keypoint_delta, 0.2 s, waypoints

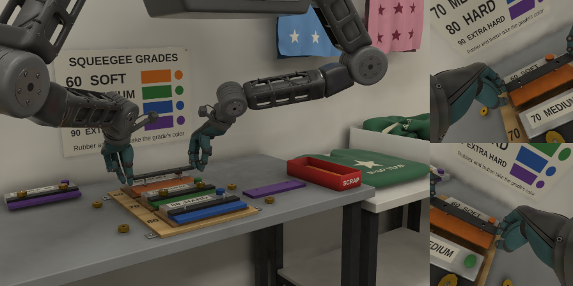R -55 323 1230, -15 99 -9, -51 0 86, 13, tips 15 33 124, 24 61 125, 7 61 125, -10 40 66. L -235 323 1122, 14 99 8, 51 0 -86, 13, tips 15 -32 125, 24 -60 125, 7 -61 126, -10 -40 66. Base. Camera 1236, -1 21 98, 100 3 0

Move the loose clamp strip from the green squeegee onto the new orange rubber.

R498505499502500496497500503t500501500i501502501m500500500r500500499 L501505501504500496499500504t500500499i501498501m500500499r500500501 B500500500
